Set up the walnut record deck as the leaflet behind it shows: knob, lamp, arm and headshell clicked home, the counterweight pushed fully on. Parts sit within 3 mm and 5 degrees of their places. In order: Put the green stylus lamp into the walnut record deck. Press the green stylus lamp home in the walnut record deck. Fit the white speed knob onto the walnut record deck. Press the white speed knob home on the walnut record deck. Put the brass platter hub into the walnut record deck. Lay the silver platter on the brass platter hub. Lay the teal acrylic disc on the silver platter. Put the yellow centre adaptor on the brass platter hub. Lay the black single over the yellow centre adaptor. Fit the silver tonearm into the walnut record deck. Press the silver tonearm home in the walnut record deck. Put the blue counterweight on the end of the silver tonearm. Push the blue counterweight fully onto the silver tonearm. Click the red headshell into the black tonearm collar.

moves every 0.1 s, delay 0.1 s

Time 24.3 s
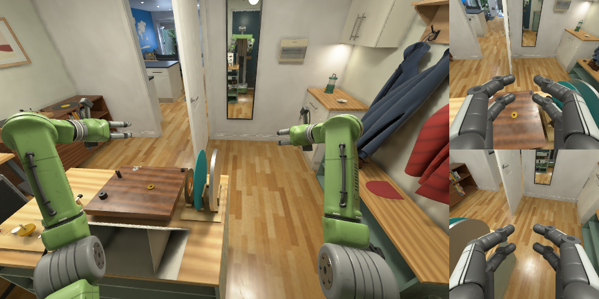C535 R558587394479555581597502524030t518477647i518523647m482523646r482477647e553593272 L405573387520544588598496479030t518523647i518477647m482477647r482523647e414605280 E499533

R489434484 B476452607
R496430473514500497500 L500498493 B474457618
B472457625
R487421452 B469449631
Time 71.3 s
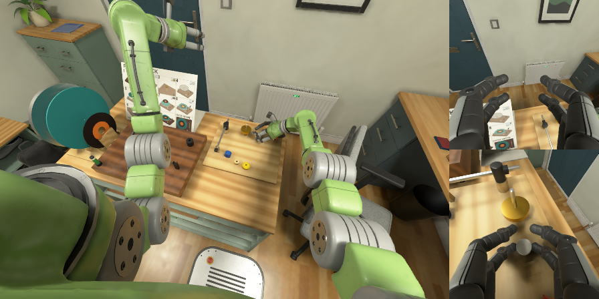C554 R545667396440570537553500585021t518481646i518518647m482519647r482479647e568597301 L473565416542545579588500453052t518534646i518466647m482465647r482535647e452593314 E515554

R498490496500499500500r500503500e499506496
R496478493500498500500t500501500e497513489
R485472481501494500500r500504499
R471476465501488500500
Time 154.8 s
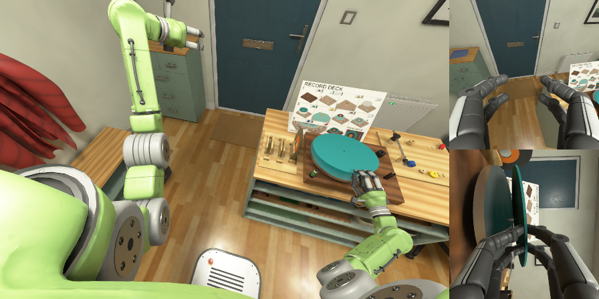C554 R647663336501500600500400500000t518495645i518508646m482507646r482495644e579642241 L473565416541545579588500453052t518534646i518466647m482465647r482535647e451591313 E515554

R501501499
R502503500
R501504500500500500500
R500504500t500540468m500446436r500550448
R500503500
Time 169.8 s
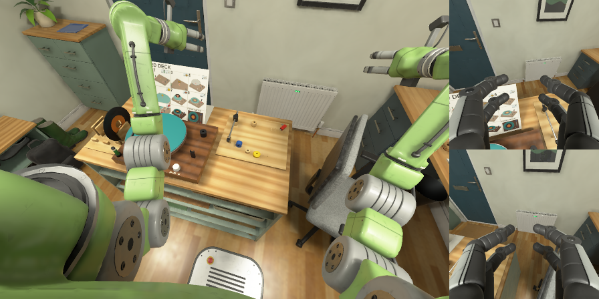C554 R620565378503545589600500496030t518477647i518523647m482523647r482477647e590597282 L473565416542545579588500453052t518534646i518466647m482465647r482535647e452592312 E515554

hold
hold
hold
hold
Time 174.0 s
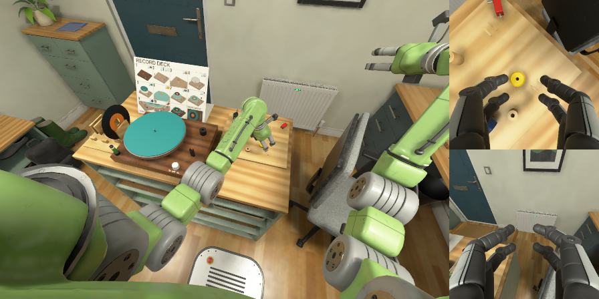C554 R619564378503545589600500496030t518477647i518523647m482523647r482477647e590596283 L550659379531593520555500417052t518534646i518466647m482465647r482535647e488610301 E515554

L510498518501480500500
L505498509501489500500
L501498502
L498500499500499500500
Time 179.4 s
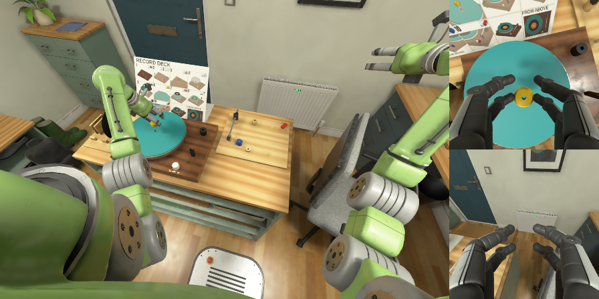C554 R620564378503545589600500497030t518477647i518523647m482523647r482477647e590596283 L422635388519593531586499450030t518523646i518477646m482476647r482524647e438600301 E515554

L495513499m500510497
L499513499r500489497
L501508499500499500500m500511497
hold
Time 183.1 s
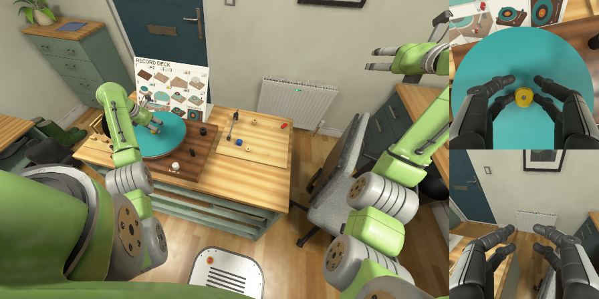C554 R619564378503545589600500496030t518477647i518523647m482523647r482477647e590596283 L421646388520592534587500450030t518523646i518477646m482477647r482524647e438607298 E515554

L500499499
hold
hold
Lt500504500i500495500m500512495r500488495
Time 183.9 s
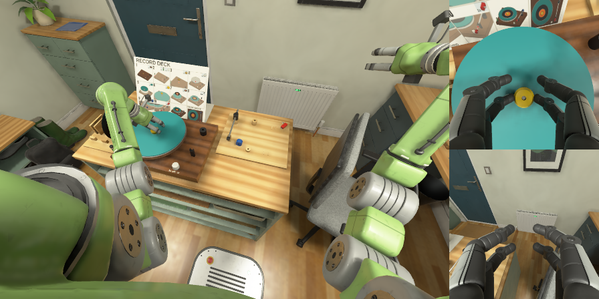C554 R619564378503545589600500496030t518477647i518523647m482523647r482477647e590596283 L421646388520592534587500450045t518531646i518469646m482476645r482524645e438607298 E515554

Lm500502499r500498499
Lm500501500r500500499
Lm500499500r500501500
Lm500499500r500502500
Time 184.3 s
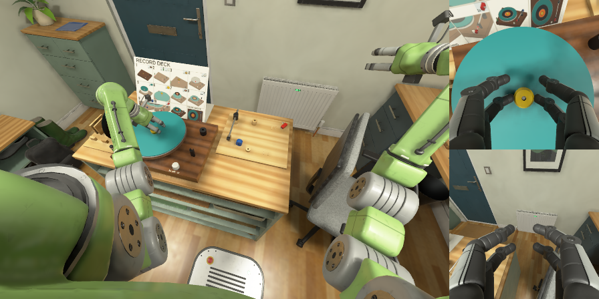C554 R619564378503545589600500496030t518477647i518523647m482523647r482477647e590596283 L421646388520592534587500450047t518532646i518469646m482475645r482526645e438607298 E515554

Lm500498501r500503501
Lm500496501r500504501
Lm500495502r500504502
Lr500503501
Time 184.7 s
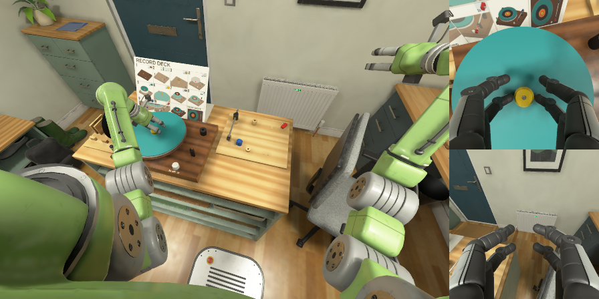C554 R619564378503545589600500496030t518477647i518523647m482523647r482477647e590596283 L421646388520592534587500450047t518532646i518469646m482472645r482529646e438607298 E515554

Lr500502501
hold
Lm500499500
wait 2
L497487499
L491476499500499500500t500498500i500502500m500503500r500497500
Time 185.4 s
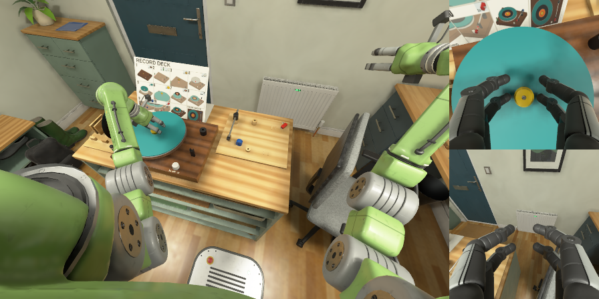C554 R619564378503545589600500496030t518477647i518523647m482523647r482477647e590596283 L420644388519592534587500450047t518532646i518469646m482469647r482531647e438606298 E515554

L473473498501496500500t500492500i500508500m500509500r500491500
L454477497501494500500t500488500i500512500m500512500r500488500
L444479497501493500500t500496499i500507499m500507498r500493498
L442480498501493500500t500480492i500530488m500530487r500470487
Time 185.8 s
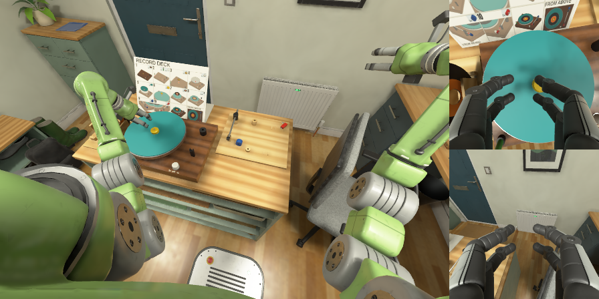C554 R619564378503545589600500497030t518477647i518523647m482523647r482477647e590596283 L403634388517592536590500457028t518522646i518478646m482478646r482521647e429599301 E515554

L441480498501492500500t500497500i500503500m500503500r500498500
L442479498501492500500t500488496i500516494m500516494r500484494e469479509
L444480497502493500500t500477488i500530481m500530481r500470481e469479508
L446480497502493500500t500505503i500491504m500491504r500509504e470477507
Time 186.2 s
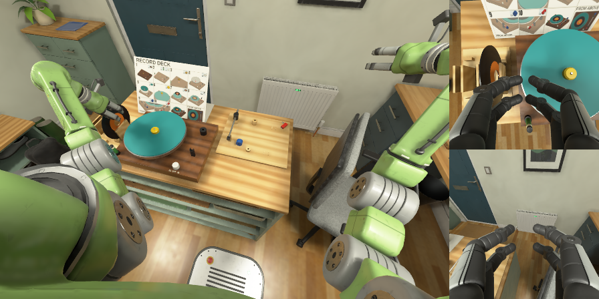C554 R620563378503545589600500497030t518477647i518523647m482523647r482477647e591595283 L379625388514591539594499467000t518508641i518497640m482495641r482505641e416588305 E515554

L456483498501494501500i500484507e475479506
L468488498501495501500m500486505r500514505e482484504
L484494498t500505501m500492502e491492502
L496496499r500502500e498499501
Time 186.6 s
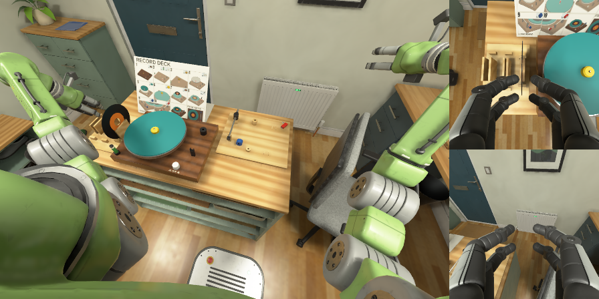C554 R620563378503545589600500497030t518477647i518523647m482523647r482477647e591595283 L364621387512591541596500473021t518519647i518482646m482482646r482518646e408581306 E515554

Lm500499500e501502501
hold
hold
hold
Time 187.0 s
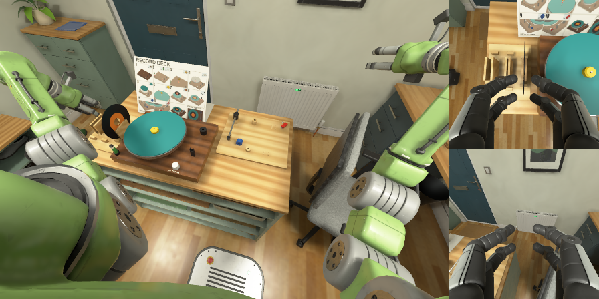C554 R620563378503545589600500496030t518477647i518523647m482523647r482477647e591595283 L364620387511591541596500473022t518519646i518481646m482481646r482519646e408581306 E515554

hold
L502511503
L504521508
L504523509
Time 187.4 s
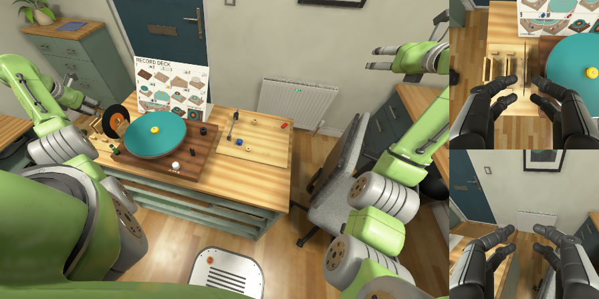C554 R620563378503545589600500496030t518477647i518523647m482523647r482477647e591595283 L364625389511591541596500473022t518519646i518481646m482481646r482519646e408583308 E515554

L503518507
L503515505
L503512504
L502507502
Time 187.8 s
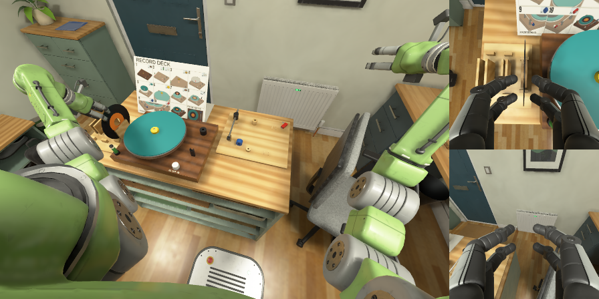C554 R620563378503545589600500496030t518477647i518523647m482523647r482477647e591595283 L365632392511591541596500473022t518519646i518481646m482481646r482519646e409586309 E515554

hold
hold
Lt500498500i500502500m500502500r500498500
Lt500496500i500505500m500504500r500496500
Lm500504500r500496500
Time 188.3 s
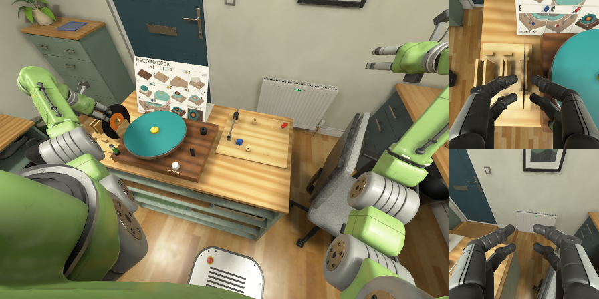C554 R620563378503545589600500496030t518477647i518523647m482523647r482477647e591595283 L365633393511591541596500473018t518517646i518483646m482482646r482517646e409586309 E515554

Lt500496500i500505500m500504500r500496500
Lt500496500i500505500m500504500r500496500
Lt500496500i500505500m500504500r500496500
Lt500496500i500505500m500505500r500496500
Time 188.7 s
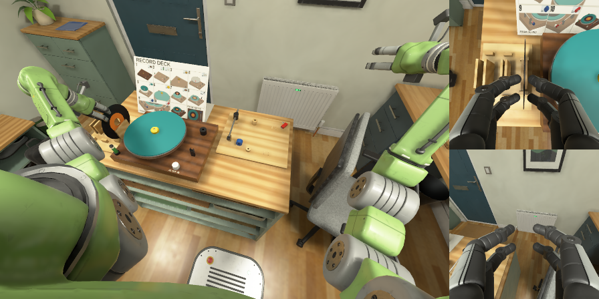C554 R620563378503545589600500496030t518477647i518523647m482523647r482477647e591595283 L365633393511591541596500473007t518512646i518489647m482487646r482513646e409586309 E515554

Lt500496500i500505500m500505500r500495500
Lt500496500i500505500m500505500r500495500
Lt500496500i500504500m500505500r500495500
Lt500501500i500501500m500505500r500495500
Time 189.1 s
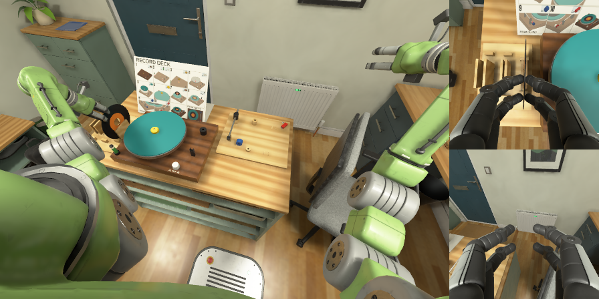C554 R620563378503545589600500496030t518477647i518523647m482523647r482477647e591595283 L365633393511591541596500473000t518508647i518493647m482492647r482508647e409586309 E515554

Lt500498499i500506497m500504498r500496498
Lt500494497i500511495m500508495r500491495
Lt500491496i500514493m500512493r500487493
hold
Lm500511495
hold
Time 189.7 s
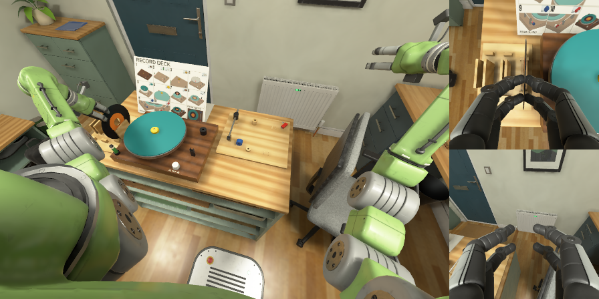C554 R620563378503545589600500496030t518477647i518523647m482523647r482477647e591595283 L365633393511591541596500473000t518508646i518494646m482494646r482507646e409586309 E515554

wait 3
L501498498
hold
hold
L501485498
L501470498
L502460498500499499500
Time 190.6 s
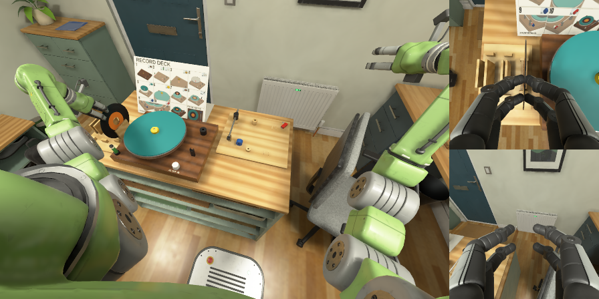C554 R620563378503545589600500496030t518477647i518523647m482523647r482477647e591595283 L366627393511591541596500474000t518508646i518494646m482494646r482507646e409583309 E515554

L505458497500498496500
L510461495501494489500e495479498
L515469492502490482500e494490494
L519478489503488478500e495500490
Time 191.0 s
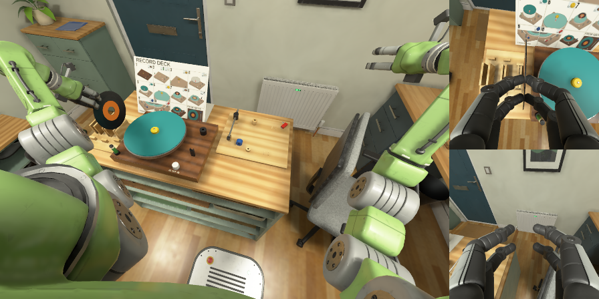C554 R620563378503545589600500496030t518477647i518523647m482523647r482477647e590595283 L369612391520588544597486482000t518508646i518494646m482494646r482507646e407575308 E515554

L521484487503488477500e498505488
L524491486502488476500e502511486
L526495485501487476500e505517483
L528499484500487476500e509520481
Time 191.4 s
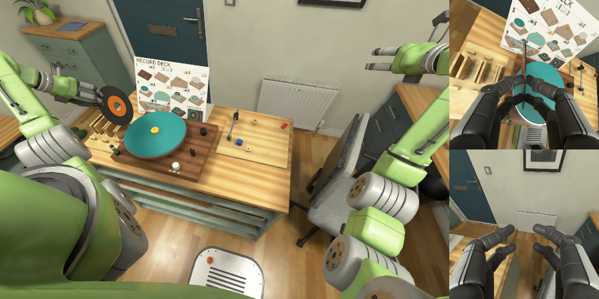C554 R620563378503545589600500496030t518477647i518523647m482523647r482477647e591596283 L380607387539576552589455499000t518508646i518494646m482494646r482507646e409580302 E515554

L529502483500487476500e513521480
L530507482498488476500
L531513481496488476500
L532520479493488476500
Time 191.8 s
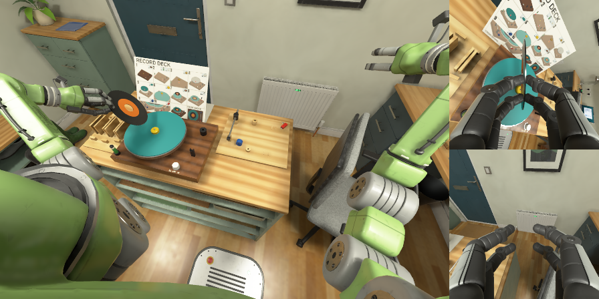C554 R620564378503545589600500496030t518477647i518523647m482523647r482477647e591596283 L394611379553561560564426519000t518508646i518494646m482494646r482507646e415589292 E515554

L532526479491489478500
L528529482490491482500t500491496m500510496r500489495
L522530485491493486500
L513528490494496491500
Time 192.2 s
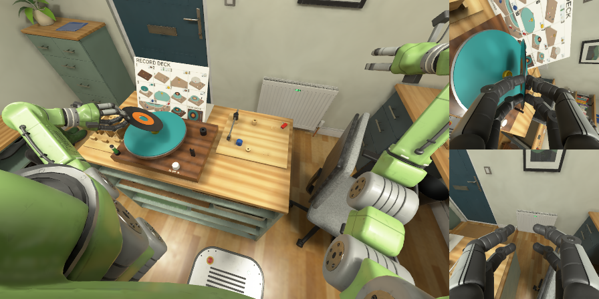C554 R619564378503545589600500496030t518477647i518523647m482523647r482477647e590596283 L404621373558555559543417535000t518508646i518494646m482493646r482507646e424597284 E515554

L506526495497498495500
L502524498
L501523498
L500523498
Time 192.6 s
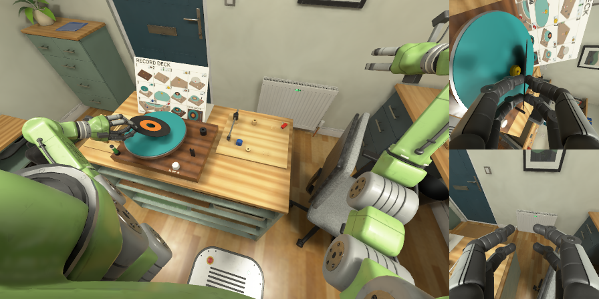C554 R620564378503545589600500496030t518477647i518523647m482523647r482477647e590596283 L406632372560554559539416538000t518507646i518494646m482493646r482507646e425601283 E515554

L500521499
L501512499
hold
hold
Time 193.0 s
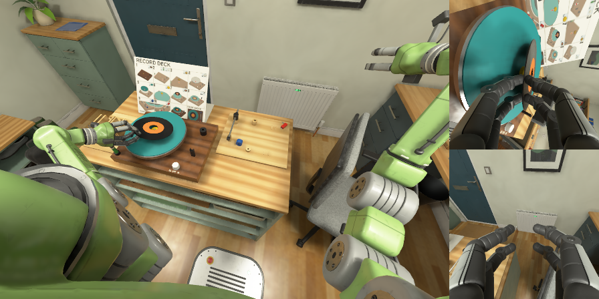C554 R620564378503545589600500496030t518477647i518523647m482523647r482477647e590596283 L406638372560554559539416538000t518507646i518494647m482493646r482507646e425603283 E515554

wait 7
L500499499
hold
Li500514493m500511495r500490496
L500500499
hold
L500499499
L500499499
Re500500500 L499503498e500505500
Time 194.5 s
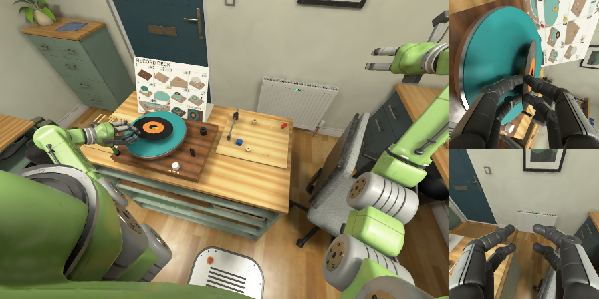C554 R620564378503545589600500496030t518477647i518523647m482523647r482477647e590596283 L405638372560554559539416538000t518507646i518494647m482493646r482507646e425603283 E515554

L498506498
L499507498
L499507499500500501500
L500508499
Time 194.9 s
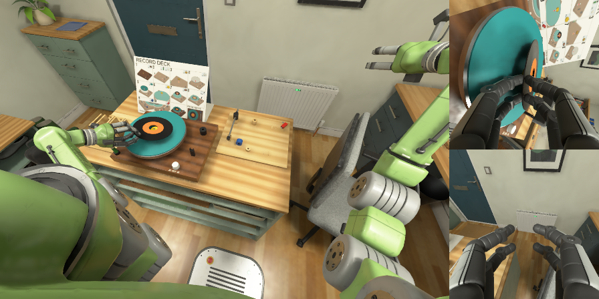C554 R620563378503545589600500497030t518477647i518523647m482523647r482477647e590595283 L405640371560554559539416538000t518507646i518494647m482493646r482507646e425605283 E515554

L501506499
L501506498
L500506498
L500506499498500502500
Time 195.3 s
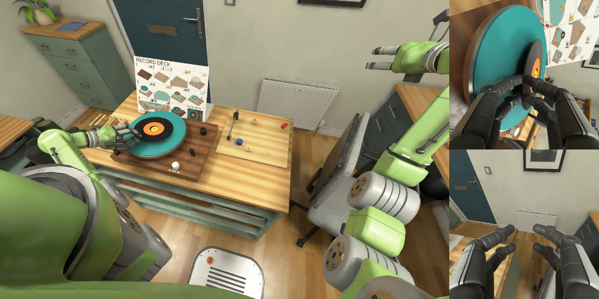C554 R620563378503545589600500496030t518477647i518523647m482523647r482477647e590595283 L405644371560555559539416538000t518507646i518493647m482493647r482507646e425606283 E515554

L500505499497500503500
hold
L500501499
hold
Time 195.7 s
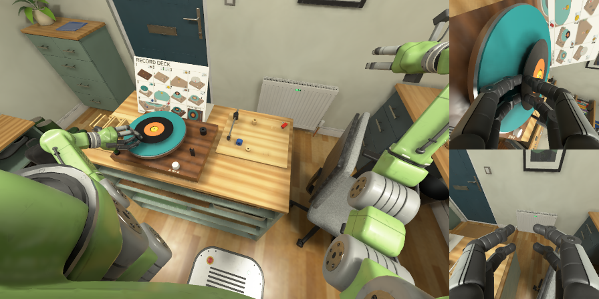C554 R620563379503545589600500496030t518477647i518523647m482523647r482477647e590595283 L404645372558557558541418540000t518507645i518493647m482492647r482507646e425606284 E515554

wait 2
L500500499t500496498i500508496m500506497r500495498
L501499499t500499500i500501500m500499500r500499500
L501498499t500501500i500499500r500501500
L500497499t500502500i500499500m500498500r500502500
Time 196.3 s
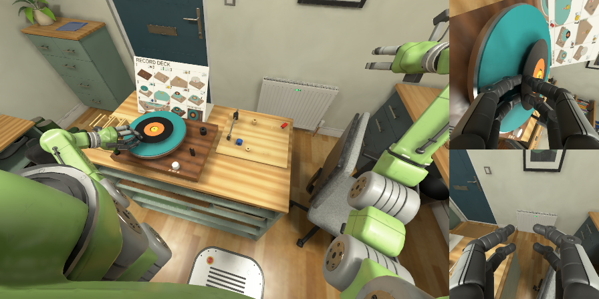C554 R620563379503545589600500496030t518477647i518523647m482523647r482477647e590595283 L405645372558557557541418540000t518507646i518491648m482491647r482507646e425606283 E515554

L499498498499500501500t500503500i500499499m500498500r500503500
L498498496498500502500t500503500i500498499m500497499r500503500
L497498495t500503500i500498499r500503500
L497498495499500501500t500501500i500498500
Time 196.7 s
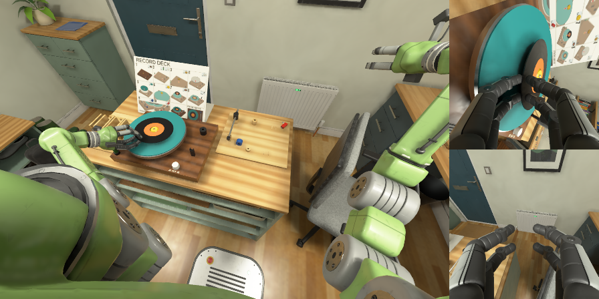C554 R620563378503545589600500496030t518477647i518523647m482523647r482477647e590595283 L404645371557560556543420542005t518510646i518489647m482489647r482510646e425605283 E515554

L497499495
L497499495t500499500m500499501
L498499496i500499500m500499501
hold
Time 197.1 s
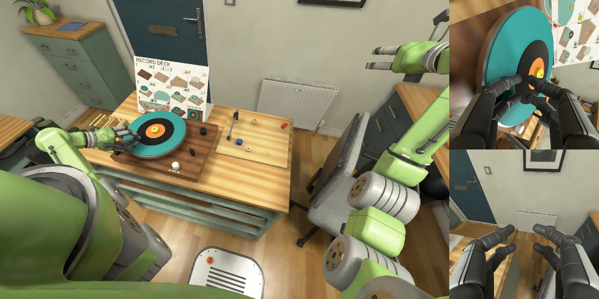C554 R620563378503545589600500496030t518477647i518523647m482523647r482477647e590595283 L402645369557560556543420542007t518511646i518488647m482487647r482512646e425605283 E515554

L500500499m500499500
hold
hold
L497488495
L497476493501501501500t500503500i500496500m500496500r500503500
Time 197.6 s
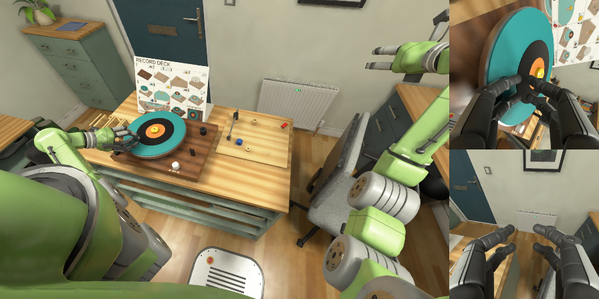C554 R620563378503545589600500496030t518477647i518523647m482523647r482477647e590595283 L402641368557560556543420542007t518510646i518487647m482487647r482512646e424604282 E515554

L512473500501503505500t500509501i500491500m500492500r500509501
L532478510501507509500t500515501i500487500m500487500r500514501
L548485520502509512500t500515501i500487500m500487500r500514501
L556493525502511513500r500510500
